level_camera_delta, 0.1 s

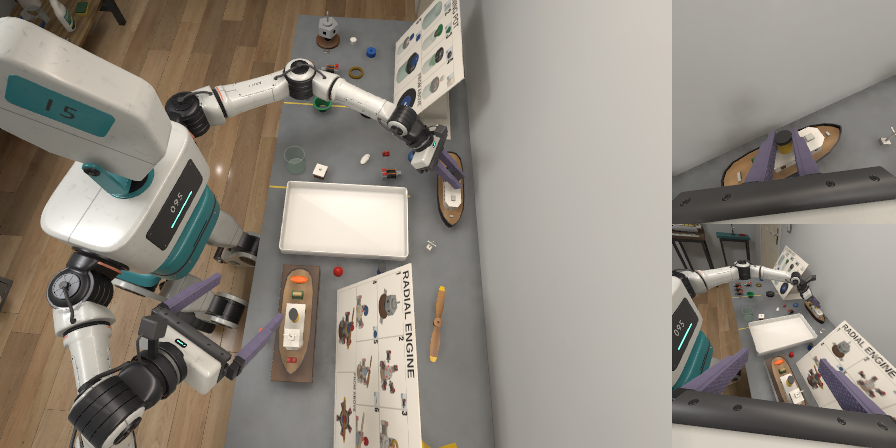R -159 656 134, 41 65 64, 85 -2 -53, 128. L 361 929 542, 71 62 -32, -41 0 -91, 26. Base. Camera 1004, 1 92 40, 100 -1 0

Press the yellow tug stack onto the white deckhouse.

R500500500 L500511500500500500474
